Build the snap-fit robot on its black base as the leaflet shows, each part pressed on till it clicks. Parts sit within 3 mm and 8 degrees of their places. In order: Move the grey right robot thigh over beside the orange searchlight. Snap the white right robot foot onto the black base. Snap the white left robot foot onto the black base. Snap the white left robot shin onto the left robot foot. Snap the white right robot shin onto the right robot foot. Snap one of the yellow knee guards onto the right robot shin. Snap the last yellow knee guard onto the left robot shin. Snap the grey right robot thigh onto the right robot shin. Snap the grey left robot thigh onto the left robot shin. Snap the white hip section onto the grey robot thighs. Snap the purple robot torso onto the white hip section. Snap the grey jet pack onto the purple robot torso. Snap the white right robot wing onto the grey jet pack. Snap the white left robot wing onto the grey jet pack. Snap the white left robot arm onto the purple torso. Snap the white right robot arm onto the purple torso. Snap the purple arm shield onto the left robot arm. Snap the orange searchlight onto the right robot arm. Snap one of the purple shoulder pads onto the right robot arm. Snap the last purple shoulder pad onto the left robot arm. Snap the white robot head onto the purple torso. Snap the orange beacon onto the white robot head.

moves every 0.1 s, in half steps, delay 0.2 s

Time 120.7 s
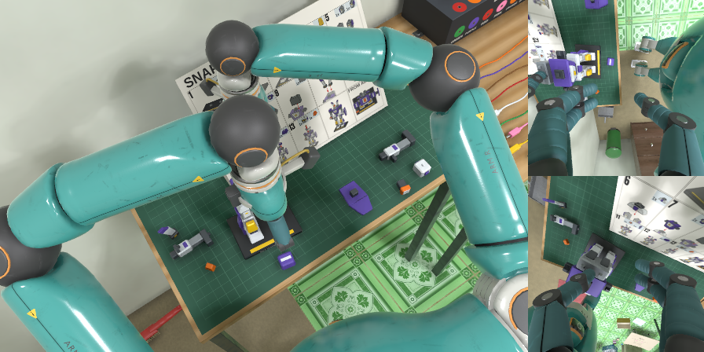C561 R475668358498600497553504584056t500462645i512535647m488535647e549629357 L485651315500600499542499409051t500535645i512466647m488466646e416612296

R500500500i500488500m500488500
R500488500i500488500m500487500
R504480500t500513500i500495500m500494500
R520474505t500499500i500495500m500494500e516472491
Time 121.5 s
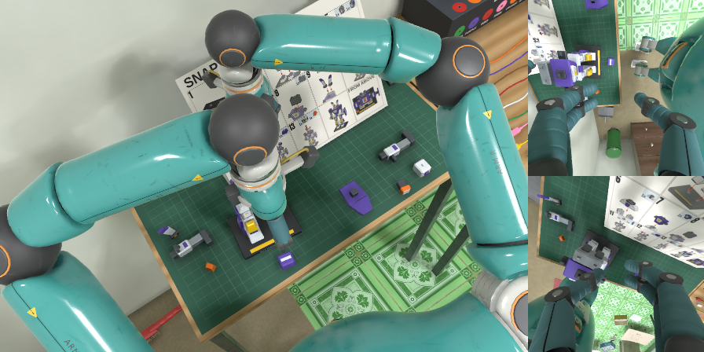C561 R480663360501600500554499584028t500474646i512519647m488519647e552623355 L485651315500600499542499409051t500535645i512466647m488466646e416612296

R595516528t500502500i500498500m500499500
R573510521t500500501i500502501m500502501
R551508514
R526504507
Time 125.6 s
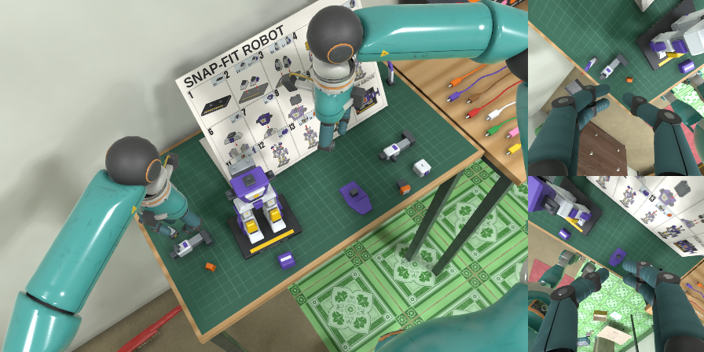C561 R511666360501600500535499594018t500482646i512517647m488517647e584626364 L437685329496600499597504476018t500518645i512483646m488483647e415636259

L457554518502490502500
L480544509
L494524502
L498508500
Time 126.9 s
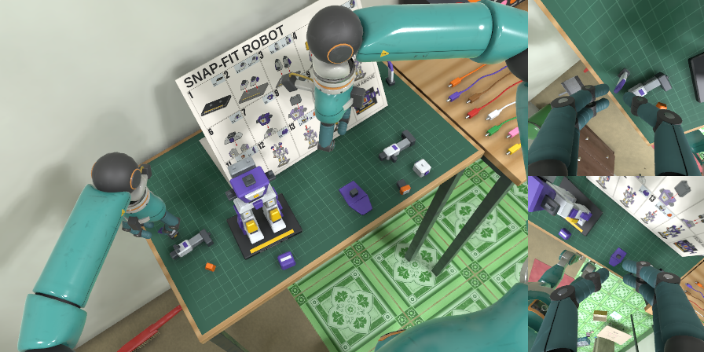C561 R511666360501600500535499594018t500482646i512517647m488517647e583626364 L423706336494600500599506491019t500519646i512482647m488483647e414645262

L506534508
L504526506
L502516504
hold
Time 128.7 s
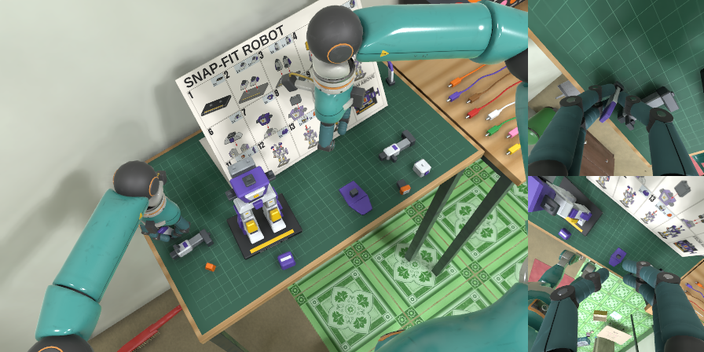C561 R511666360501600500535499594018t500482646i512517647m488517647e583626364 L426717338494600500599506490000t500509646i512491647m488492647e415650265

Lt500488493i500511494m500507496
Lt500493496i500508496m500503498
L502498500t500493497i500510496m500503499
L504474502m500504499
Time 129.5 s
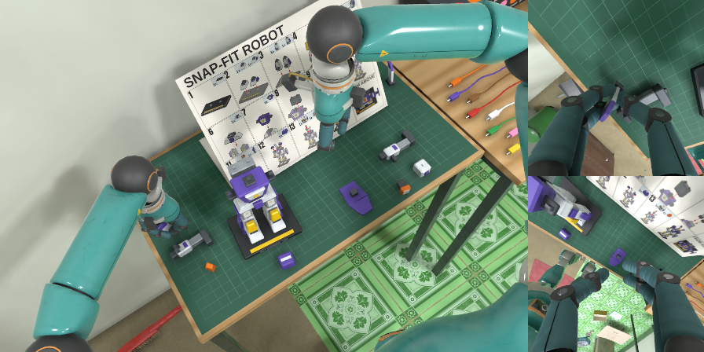C561 R511666360501600500535499594018t500482646i512517647m488517647e583626364 L427711339494600500599506490000t500507645i512492647m488497645e415648265

L569396513500522500500e529448527
L571398513502524500500
L573398515502524500500
L573402515500524500500
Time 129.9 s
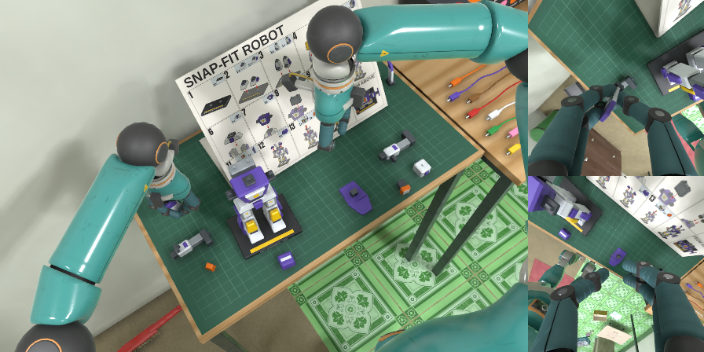C561 R511666360501600500535499594018t500482646i512517647m488517647e583626364 L439689341494600501597506478000t500507645i512492647m488498645e419638269

L573402515502522502500
L569412515502518502500
L563430513500514500500e549452524
L547468510500508500500e537460512
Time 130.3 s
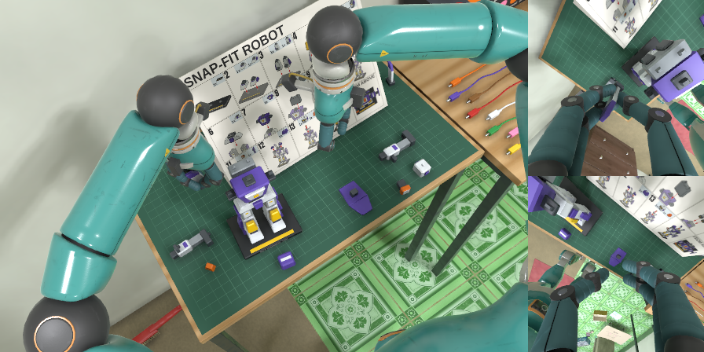C561 R511666360501600500535499594018t500482646i512517647m488517647e583626364 L455668344494600504592507461000t500507645i512492647m488498645e428628275

L528500509e516484503
L512510505
L504504502
L500502500
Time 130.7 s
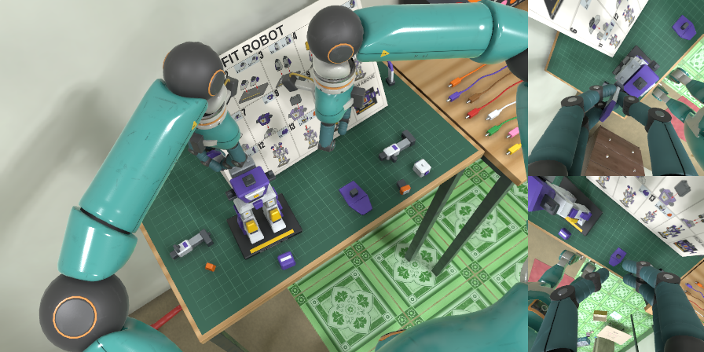C561 R511666360501600500535499594018t500482646i512517647m488517647e583626364 L465659346494600505589508455000t500507645i512492647m488498645e436621279

hold
hold
L502504502500504498500
L506508504500508498500
L506510504
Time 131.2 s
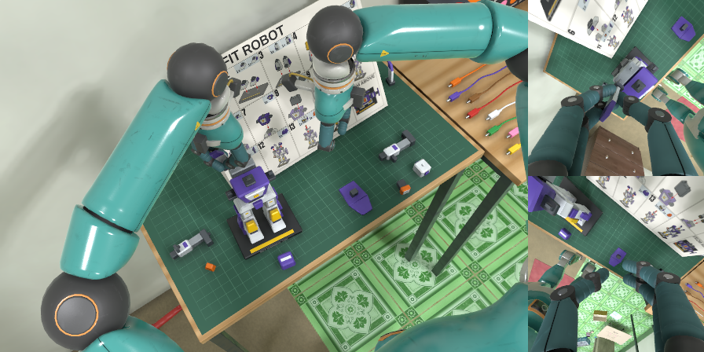C561 R511666360501600500535499594018t500482646i512517647m488517647e583626364 L466660347494600505589508455000t500507645i512492647m488498645e436621279

L504510502500504500500
L500512500
L500512500
L500512500
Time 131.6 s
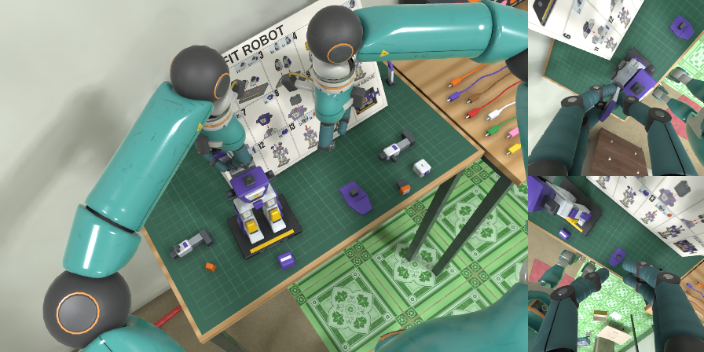C561 R511666360501600500535499594018t500482646i512517647m488517647e583626364 L467662347495600505587507451000t500507645i512492647m488498645e436622280

L500510500
L500508500
Lt500492497i500510496m500504498
Lt500491496i500511495m500505498
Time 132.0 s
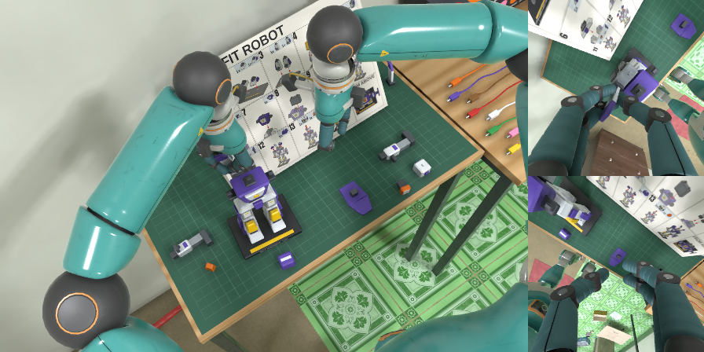C561 R511666360501600500535499594018t500482646i512517647m488517647e583626364 L467664347495600505587507451000t500507645i512492647m488498645e435623280

Lt500490495i500512494m500506497
Lt500489495i500513494
hold
hold
L498512500t500486493i500516493m500508496
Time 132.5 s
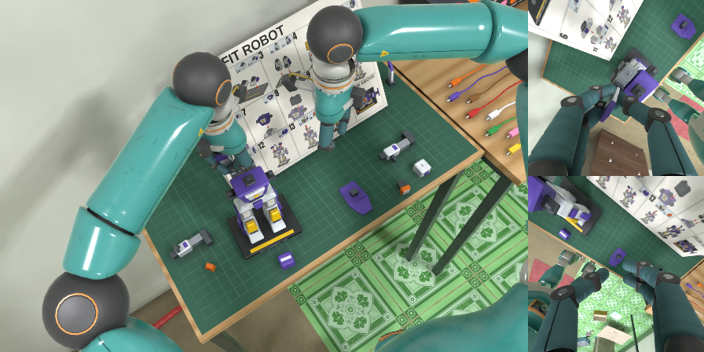C561 R511666360501600500535499594018t500482646i512517647m488517647e583626364 L467664347495600505587507451000t500506645i512492647m488498645e435623280

L498520500t500485492i500517492m500509495
L498526500
L498530502t500484491i500515493
L498532502
hold
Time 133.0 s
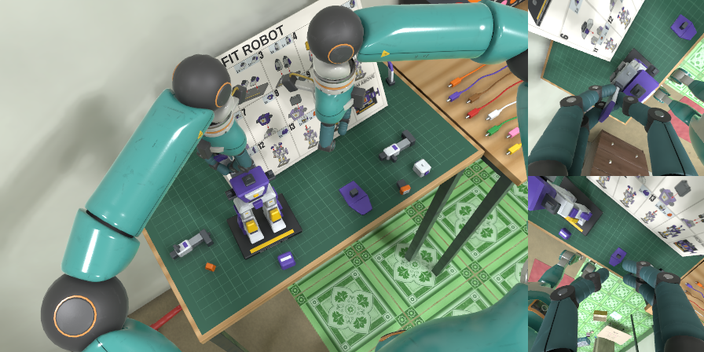C561 R511666360501600500535499594018t500482646i512517647m488517647e583626364 L467664347495600507587508451000t500506644i512491646m488499644e434623279

hold
L496534502494500500500t500489495i500513496m500505498
L496536502492500500500t500493497i500510498m500502499
Lt500497499i500507499m500499500
hold
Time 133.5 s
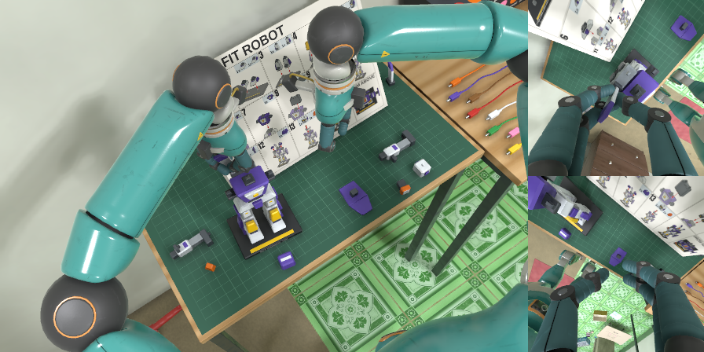C561 R511666360501600500535499594018t500482646i512517647m488517647e583626364 L467665347495600507587507451000t500505644i512490646m488499644e434624279

hold
R508478498500504500500 L498518500t500498499i500506499
R522460493500512500500 L500506500t500503501i500502500m500496501
R547470486500536500500 L500504500t500508502i500497501m500491502
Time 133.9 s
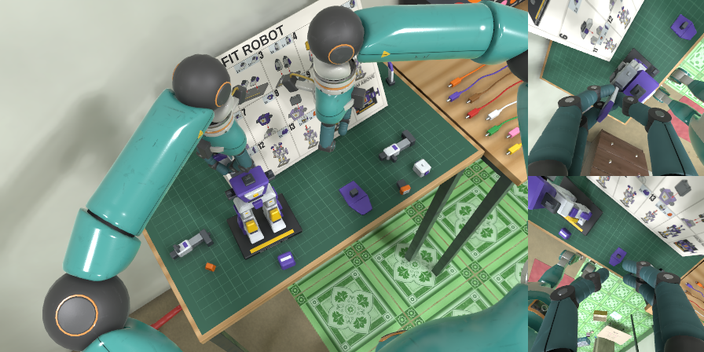C561 R511666360501600500535499594018t500482646i512517647m488517647e583626364 L467665347495600506587507451000t500505644i512490646m488497645e434624280

R569494483500562500500 L500504500t500509502i500494501m500489502
R570512507500576502500 L500502500t500509501i500493501
R562522535500580502500e570506493 L498500500t500505500i500493501
R550528552498582500500e556508493 L494488498t500502500i500497501m500498500
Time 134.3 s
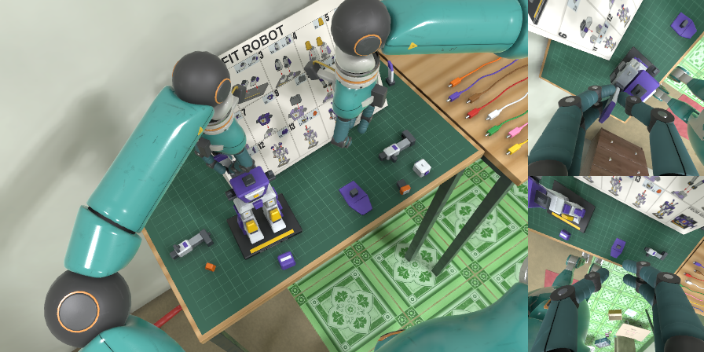C561 R521660357501600501559499581018t500482646i512517647m488517647e592623362 L467665347495600504587506451004t500511645i512490646m488490646e435624280

R543528554498584500500e548510494 L492472494
R539528554500584500500e540512494 L486448491t500499500i500501500
R534526552500584502500e534512494 L485432485
R532524553500582502500e530510495 L511438467
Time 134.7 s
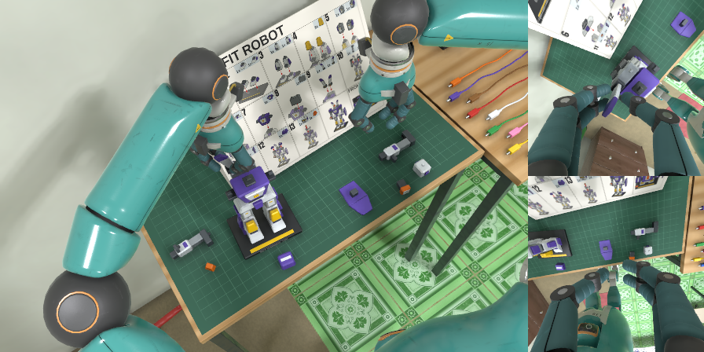C561 R532666366500600500595500533018t500482646i512517647m488517647e606625361 L466662347495600504587506451014t500516646i512484647m488486647e435622280

R530524553500584500500 L540456448
R530524551498584500500 L551478442
R528524551498584502500 L550490448e499478480
R526524551500584502500 L540496462
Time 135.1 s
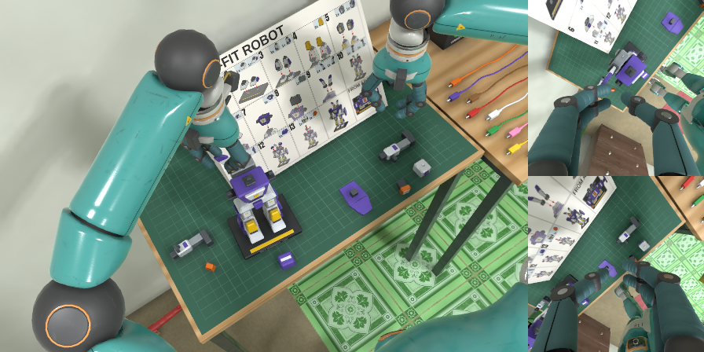C561 R540671378499600500596501471018t500482646i512517647m488517647e612628360 L468649340495600504587506451013t500515646i512485647m488486647e436616276

R526522551500584502500 L529498475
R526522551498584502500 L515500485
R526524551498584502500e508502498
R526524553498584500500
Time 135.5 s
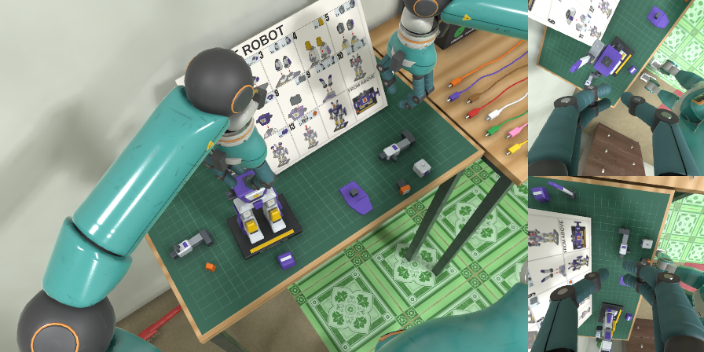C561 R546676389498600501559502420018t500482646i512517647m488517647e616630359 L477648331495600504587507451013t500515646i512485647m488486647e436613272

R524522553498584500500
R524524551498584502500
R524522553498584502500
R525524555496584502500
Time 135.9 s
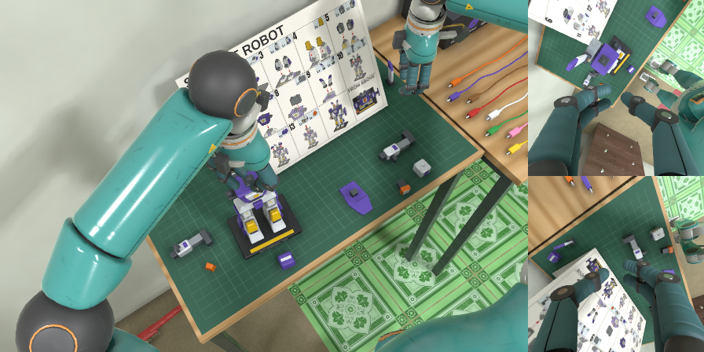C561 R552681400497600501500501400018t500482646i512517647m488517647e616631359 L477648330495600504587506451013t500515646i512485647m488486647e436613272

R523524555496584502500
R523524557498584502500e486504507
R521524561498584502500e478504509
R519526563496582502500e469508513
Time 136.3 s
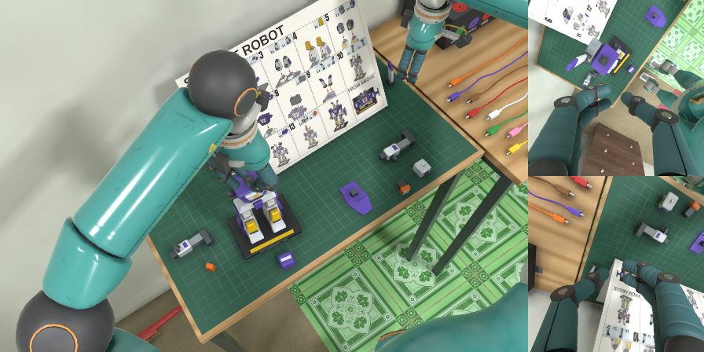C561 R557686412496600501441498419018t500482646i512517647m488517647e615634361 L477648330495600504587506451013t500515646i512485647m488486647e436613272

R515528567496582502500
R503524570496582502500
R485522567496580502500
R461522556498574500500
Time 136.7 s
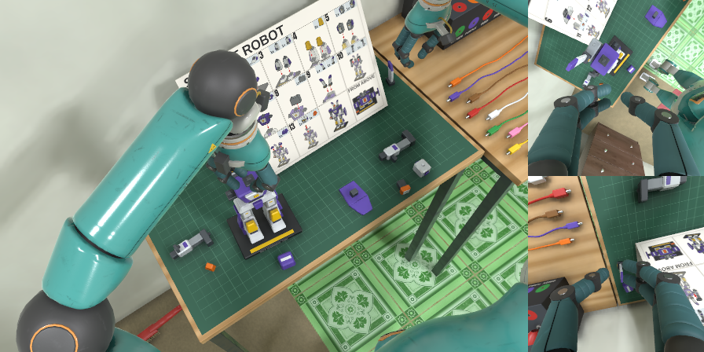C561 R561692426495600501405496469018t500482646i512517647m488517647e608636364 L477648330495600504587506451013t500515646i512485647m488486647e436613272

R446524541498564500500
R459532522500540500500
R482538509500516500500
R498524504
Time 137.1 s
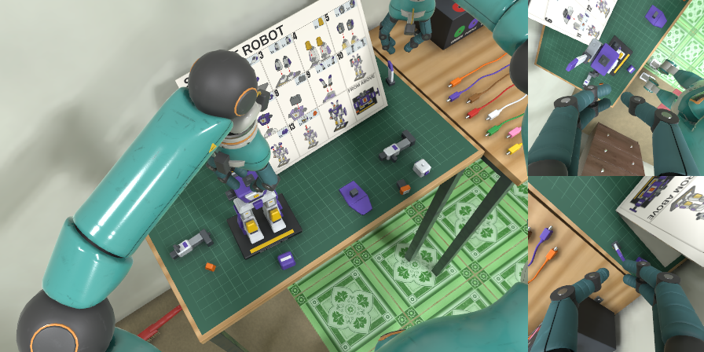C561 R554697437495600501403495524018t500482646i512517647m488517647e589642369 L477648330495600504587506451013t500515646i512485647m488486647e436613272

R500508502
hold
hold
hold
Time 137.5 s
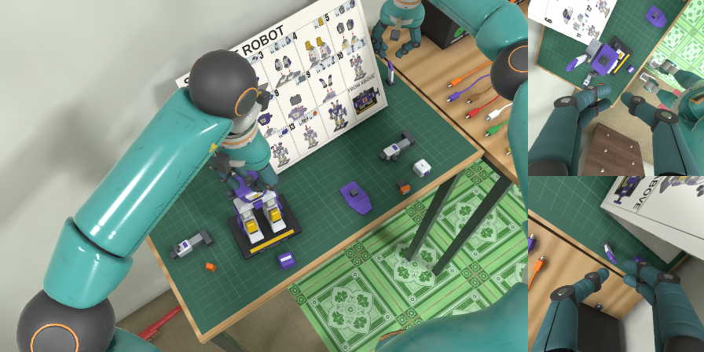C561 R552702439495600501405495531018t500482646i512517647m488517647e586645369 L477648330495600504587506451013t500515646i512485647m488486647e436613272

R504516492
R505532484502498500500
R507542484
R505544486
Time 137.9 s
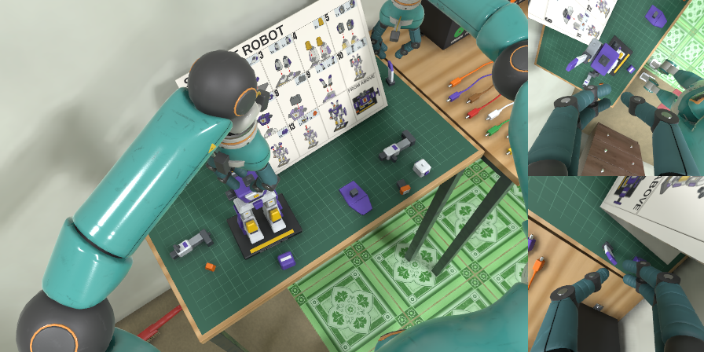C561 R552703438495600502405495530018t500482646i512517647m488517647e588645369 L477648330495600504587506451013t500515646i512485647m488486647e436613272

R503542488
R504534490
R504524494
R502516496
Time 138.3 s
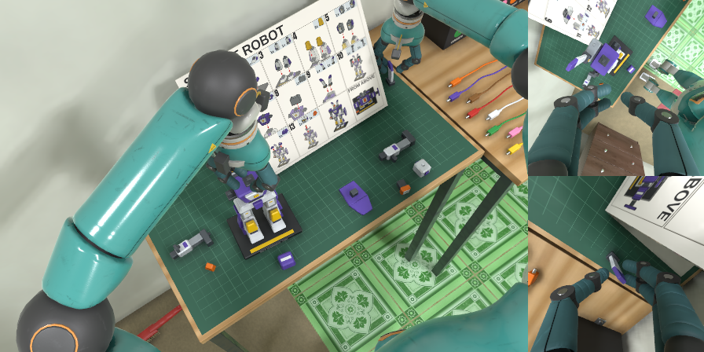C561 R553712435495600502405494529018t500482646i512517647m488517647e595646369 L477648330495600504587506451013t500515646i512485647m488486647e436613272

hold
hold
R500500500
hold
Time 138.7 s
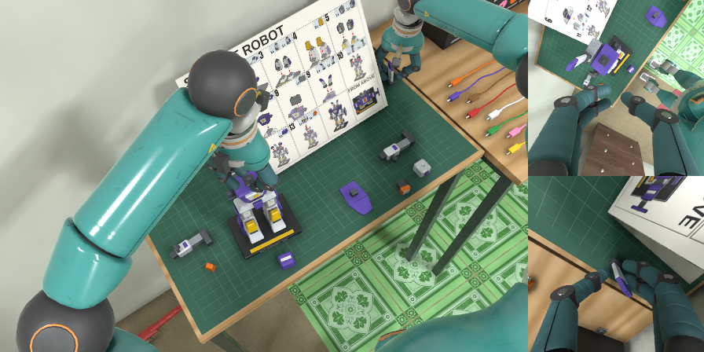C561 R553716434495600502405494529018t500482646i512517647m488517647e596647369 L477648330495600504587506451013t500515646i512485647m488486647e436613272

hold
R500500500498500500500t500505500i500495500m500495500
hold
Rt500505500i500495500m500495500
Rt500505500i500495500m500494500
Rt500505500i500495500m500494500
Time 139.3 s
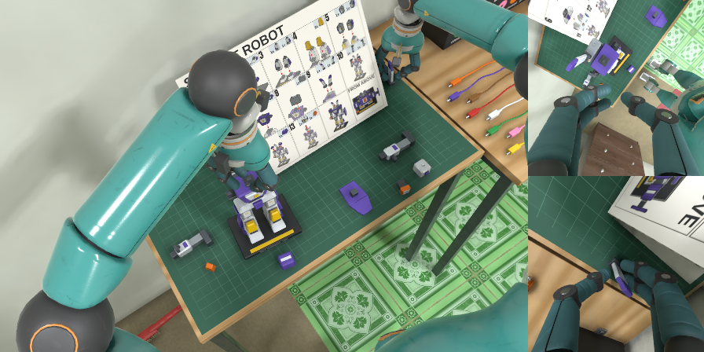C561 R553716434495600502405495530011t500486646i512514647m488514647e596647369 L477648330495600504587506451013t500515646i512485647m488486647e436613272

Rt500505500i500495500m500494500
Rt500505500i500494500m500494500
Rt500502499i500498499m500498499
Rt500506496i500495497m500495497
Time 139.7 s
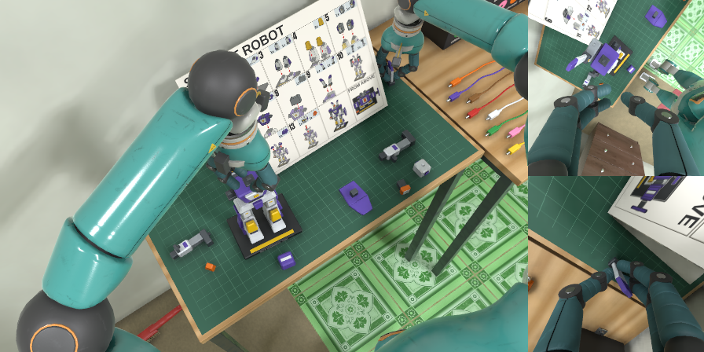C561 R553716434495600502405495529001t500491646i512509647m488508647e596647369 L477648330495600504587506451013t500515646i512485647m488486647e436613272

Rt500511494i500492495m500493496
Rt500512494i500490495m500492496
hold
R502496500t500509496
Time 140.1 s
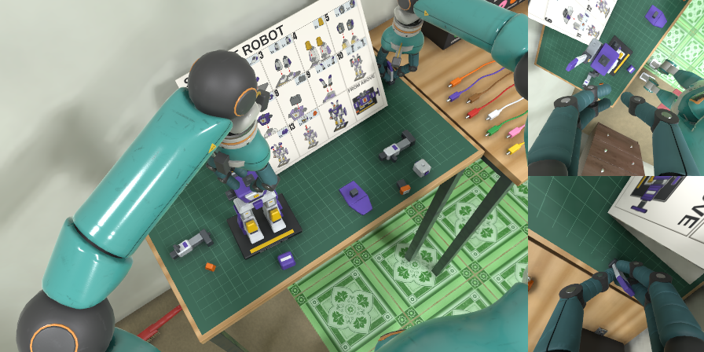C561 R553716434495600502405495529000t500493644i512508646m488503645e596647369 L477648330495600504587506451013t500515646i512485647m488486647e436613272

R504474498
R512452491500494500500
R533456472502470498500
R550472452504444498500
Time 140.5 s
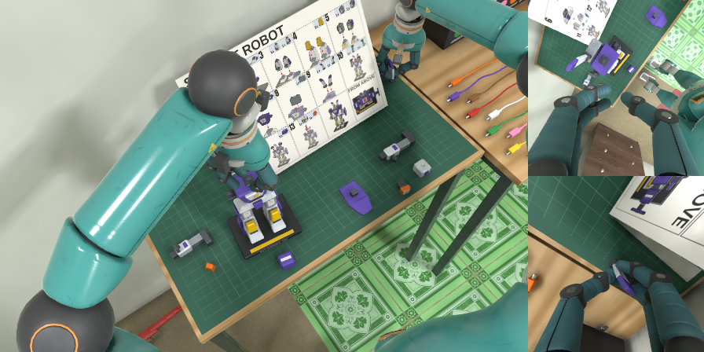C561 R554713433495600502404495529000t500494644i512508646m488502644e596646369 L477648330495600504587506451013t500515646i512485647m488486647e436613272

R531476437504426498500
R503474430504420498500e555472475
R481474433504418498500
R473474439504416496500
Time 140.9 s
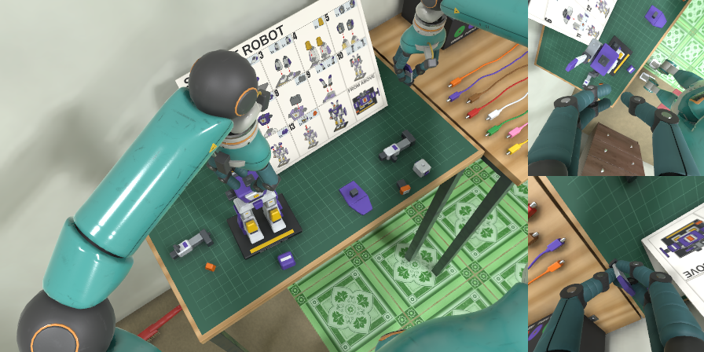C561 R561706422496600502401496485000t500494644i512508646m488502644e611641365 L478648330495600504587506451013t500515646i512485647m488486647e436613272

R471474445504416496500
R470474447504416498500
R468476449504416498500
R468476453504416496500
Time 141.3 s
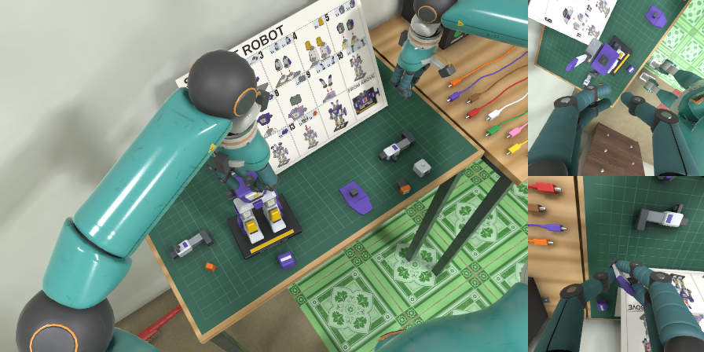C561 R555700410497600503428500430000t500494644i512508646m488502644e616637361 L477648330495600504587506451013t500515646i512485647m488486647e436613272

R468476455502416496500e492486498
R468476455502416496500
R468476455502416496500
R468478457502416496500
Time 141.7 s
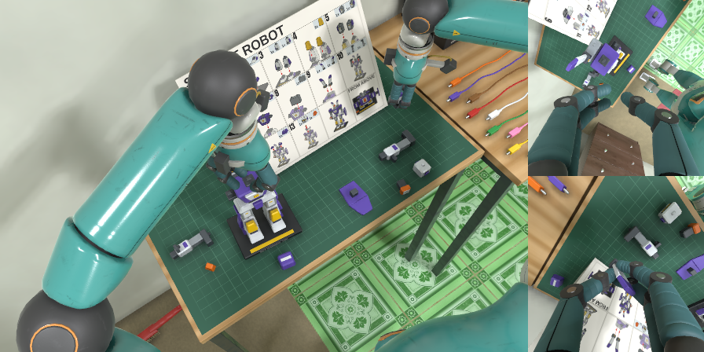C561 R548695399497600503484503401000t500494644i512508646m488502644e616635361 L477648330495600504587506451013t500515646i512485647m488486647e436613272

R468478457502416496500
R468478457504416498500
R468478457504416498500e484486501
R468478459502416496500i500489495
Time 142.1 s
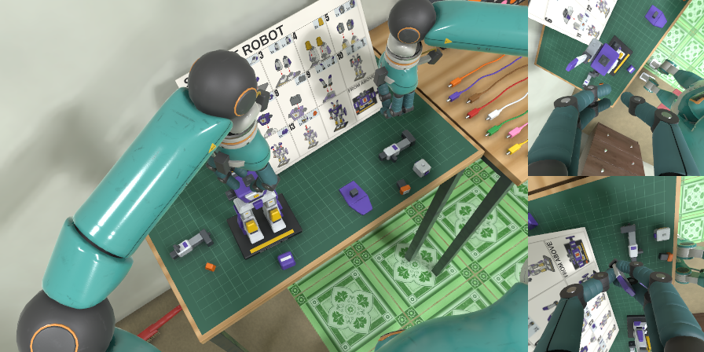C561 R541690390498600504546504411000t500494644i512508646m488502644e614633361 L477648330495600504587506451013t500515646i512485647m488486647e436613272

R466476460502416496500
R464476458502414496500
R464476458502414496500
R464478458502416496500e468486503
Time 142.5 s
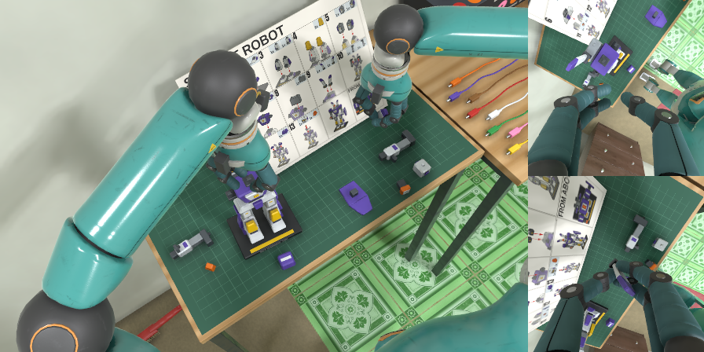C561 R534685381498600504589503455000t500494644i512508646m488502644e609631362 L477648330495600504587506451013t500515646i512485647m488486647e436613272

R462476460502416496500
R460474460500416496500
R458476460500416496500
R454476458502416496500
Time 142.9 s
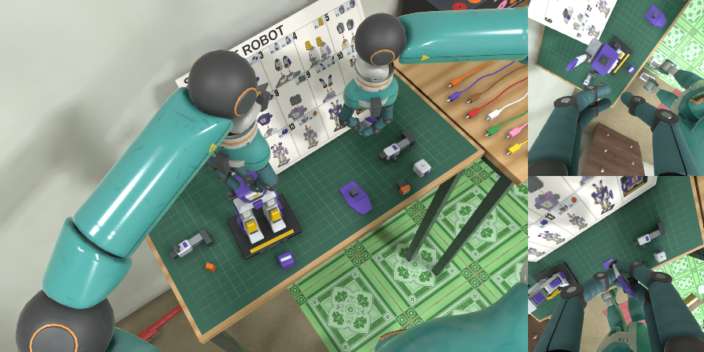C561 R526679372499600505598500518000t500494644i512508646m488502644e602629363 L477648330495600504587506451013t500515646i512485647m488486647e436613272

R448474462502418496500e442486501
R443474469500418494500e436488499
R437478489500422496500e430496499
R436488511500430496500e432504499
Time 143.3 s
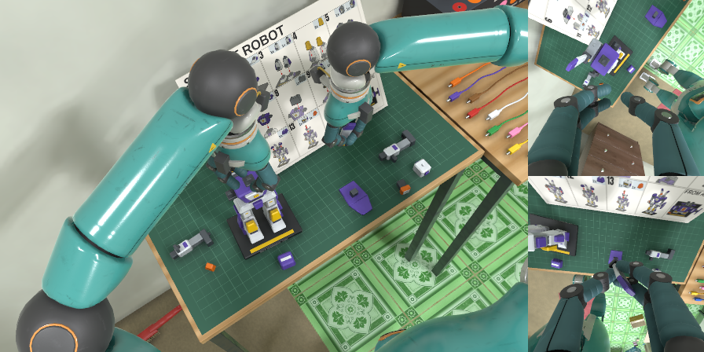C561 R515674363500600505569497572000t500494644i512508646m488502644e592627364 L477648330495600504587506451013t500515646i512485647m488486647e436613272

R445494525500442498500e442506499
R459498526502458498500
R479500517502478500500
hold
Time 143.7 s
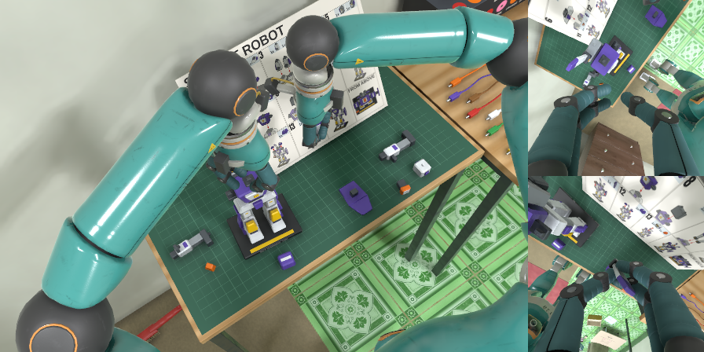C561 R503671366501600504528496596000t500494644i512508646m488502644e577627364 L477648330495600504587506451013t500515646i512485647m488486647e436613272

hold
hold
R500498500 L500498500
R500490500e496500502 L500490500e500504508
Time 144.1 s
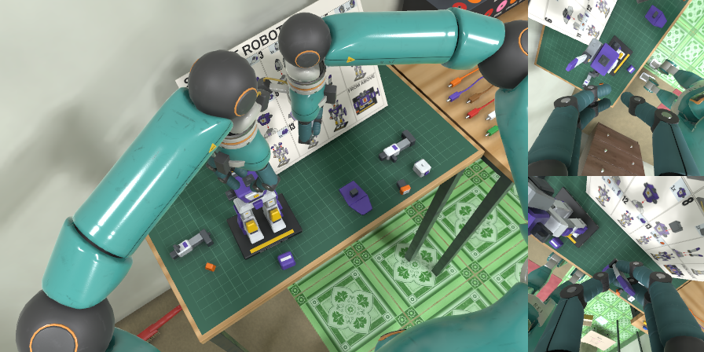C561 R501671367501600505522495597000t500494644i512508646m488502644e575628364 L477648330495600504587506451013t500515646i512485647m488486647e436613272

R500474500502500500500e494496502 L502476498e499502514
R500460500e494484500 L502462498502500502500e501490514
R500448498e496472496 L502448498e505478512
R502438498502500502500e496464492 L502440498e510468508
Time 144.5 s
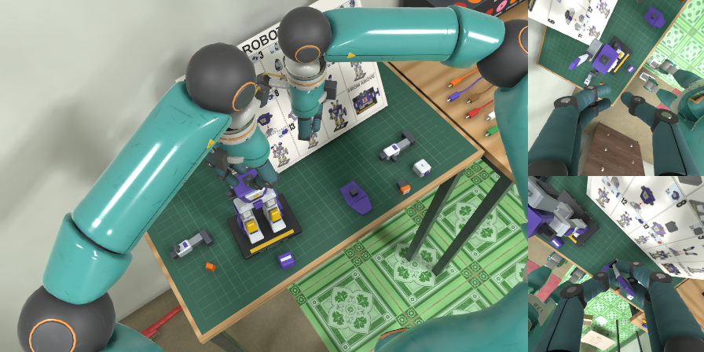C561 R501667367501600506522494597000t500494644i512508646m488502644e574628364 L478644330495600504587507451013t500515646i512485647m488486647e435613274

R502444500e498462490 L502446498e510464504
R500452498e497460488 L502452498e510462498
R500458498e499460488 L500458500502500502500e508462494
R500458500e501458486 L500458498e508462492
